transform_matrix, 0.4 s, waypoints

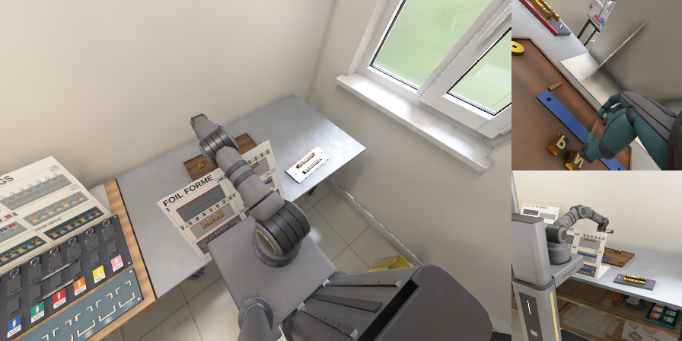R 488 -24 52, 0 0 -100, -100 0 0, 20, tips 14 17 90, 14 62 92, 5 37 62. Base. Head -34 58. Camera -3 120 766, 44 -30 -84, -57 -82 0
matrix: -0.001 -1.000 0.001 0.488 -1.000 0.001 0.002 -0.024 -0.002 -0.001 -1.000 0.052; gripper: 0.020; thumb: 0.014 0.017 0.090; index: 0.014 0.062 0.092; middle: 0.005 0.037 0.062
base: 0.000 0.000 0.000
head: -0.602 1.005

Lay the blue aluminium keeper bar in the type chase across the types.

matrix: -0.001 -1.000 0.001 0.487 -1.000 0.001 0.002 -0.023 -0.002 -0.001 -1.000 0.014; middle: 0.005 0.036 0.062
